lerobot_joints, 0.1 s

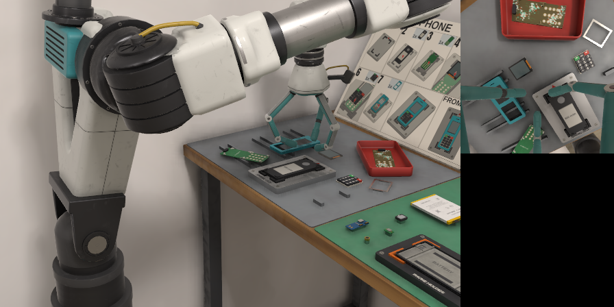R joints 115 14 -113 92 -75 72 40, 516 62 18, 4 -1 -100, -85 -53 -3, 47, tips 0 -30 167, 26 15 168, -26 15 168. Torso joints 248. Camera -221 -925 537, 44 81 -39, 87 -49 -1
{"j1.pos": 115.0, "j2.pos": 14.0, "j3.pos": -112.9, "j4.pos": 91.8, "j5.pos": -75.4, "j6.pos": 71.7, "j7.pos": 40.5, "grip.pos": 27, "thumb_x.pos": 0.0, "thumb_y.pos": -29.8, "thumb_z.pos": 167.4, "index_x.pos": 25.9, "index_y.pos": 15.0, "index_z.pos": 167.6, "middle_x.pos": -26.1, "middle_y.pos": 15.3, "middle_z.pos": 167.9, "t1.pos": 248.2}

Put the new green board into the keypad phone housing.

{"j1.pos": 115.1, "j2.pos": 8.0, "j3.pos": -111.1, "j4.pos": 96.3, "j5.pos": -76.4, "j6.pos": 71.9, "j7.pos": 33.2, "grip.pos": 27, "thumb_x.pos": 0.0, "thumb_y.pos": -29.9, "thumb_z.pos": 167.3, "index_x.pos": 26.1, "index_y.pos": 15.2, "index_z.pos": 167.7, "middle_x.pos": -26.2, "middle_y.pos": 15.3, "middle_z.pos": 167.9, "t1.pos": 248.3}
